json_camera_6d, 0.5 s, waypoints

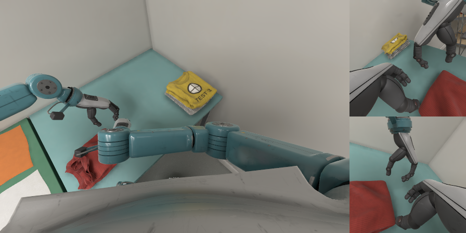R -198 84 513, -21 55 81, -6 -83 55, 49, tips 15 15 124, 21 78 125, 4 79 125. L -281 17 550, -3 70 71, -82 40 -42, 48, tips 15 -16 124, 21 -78 125, 4 -79 125. Base. Head -6 60. Camera 577, 0 -50 -87
{"right": {"position": [-0.198, 0.084, 0.513], "rotation": [-0.976, -0.069, -0.208, -0.059, -0.831, 0.553], "gripper": 0.049, "thumb": [0.015, 0.015, 0.124], "index": [0.021, 0.078, 0.125], "middle": [0.004, 0.079, 0.125]}, "left": {"position": [-0.281, 0.017, 0.550], "rotation": [0.576, 0.595, -0.561, -0.817, 0.397, -0.418], "gripper": 0.048, "thumb": [0.015, -0.016, 0.124], "index": [0.021, -0.078, 0.125], "middle": [0.004, -0.079, 0.125]}, "base": [0.000, 0.000, 0.000], "head": [-0.103, 1.046]}

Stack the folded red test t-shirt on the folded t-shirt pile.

{"right": {"position": [-0.215, 0.122, 0.570], "rotation": [-0.959, -0.261, -0.111, 0.149, -0.796, 0.587], "gripper": 0.049, "thumb": [0.015, 0.014, 0.124], "index": [0.021, 0.078, 0.125], "middle": [0.004, 0.079, 0.125]}, "left": {"position": [-0.292, 0.069, 0.603], "rotation": [0.586, 0.589, -0.557, -0.810, 0.406, -0.423], "gripper": 0.048, "thumb": [0.015, -0.015, 0.124], "index": [0.021, -0.078, 0.125], "middle": [0.004, -0.079, 0.125]}, "base": [0.000, 0.000, 0.000], "head": [-0.103, 1.046]}
